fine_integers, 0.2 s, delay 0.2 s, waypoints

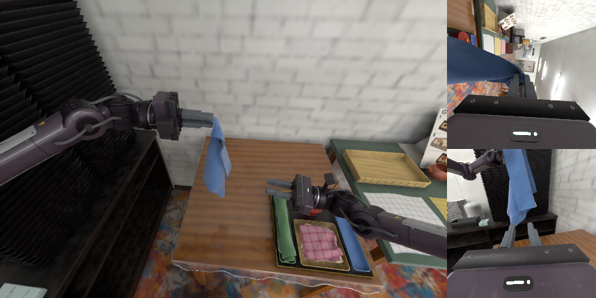R 472 -105 975, 17 98 0, 98 -17 0, 26. L 492 84 1200, 9 -99 -9, 0 -9 100, 10. Base. Head 6 44. Camera 137 9 1453, 71 8 -70, 11 -99 0
47202,-10504,97451,-13367,-11166,-13357,2602,49249,8446,120043,16585,715,714,995,0,0,0,1062,7674

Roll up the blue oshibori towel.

48144,-9900,97451,-13367,-11165,-13356,2302,49269,8431,119954,16579,713,714,770,-2,-55,-5,1061,7678
